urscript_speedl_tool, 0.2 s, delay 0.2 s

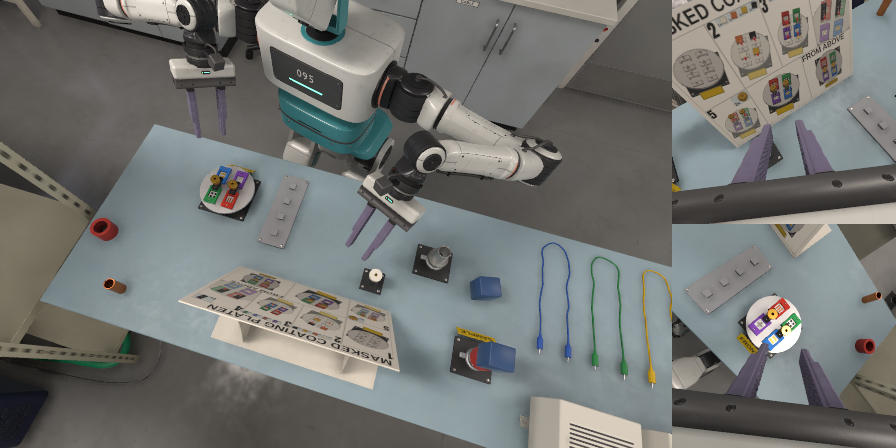R -285 701 558, -11 92 -39, -88 -27 -39, 48. L 83 719 258, -39 82 -43, -74 0 67, 36. Base. Camera 910, 4 92 40, 100 -4 0

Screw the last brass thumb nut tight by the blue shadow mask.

speedl(in_tool([0.000, 0.000, 0.000, 0.00, 0.00, 0.00]), a=5) # right
rq_move(159) # right
speedl(in_tool([0.000, 0.000, 0.000, 0.00, 0.00, 0.00]), a=5) # left
rq_move(183) # left
set_base([0.000, 0.000, 0.00])
